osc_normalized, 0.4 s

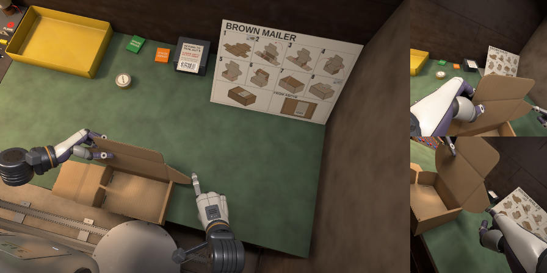R 297 -276 998, 12 6 -99, 88 45 14, 0, tips 27 83 88, 26 143 97, 5 40 64, -10 37 58, -21 38 55. L 366 14 1079, 2 -84 -54, -100 -3 1, 0, tips 16 -40 124, 21 -52 126, 3 -51 125, -12 -50 122, -28 -49 109. Base. Camera 208 -292 1871, 32 7 -94, 25 -97 1

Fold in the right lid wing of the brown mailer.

[-0.138, 0.091, 0.004, 0.002, -0.003, -0.003, 1.00, 0.000, 0.000, 0.000, 0.012, 0.006, -0.006, 0.000, 0.000, 0.000, 0.000, 0.000, 0.000, 0.000, 0.000, 0.000, 0.000, -0.003, 0.002, 0.000, 0.000, 0.000, 1.00, 0.000, 0.000, 0.000, 0.000, 0.000, 0.000, -0.002, 0.007, -0.001, 0.000, 0.000, 0.000, 0.006, 0.005, -0.003, 0.000, 0.000, 0.000]
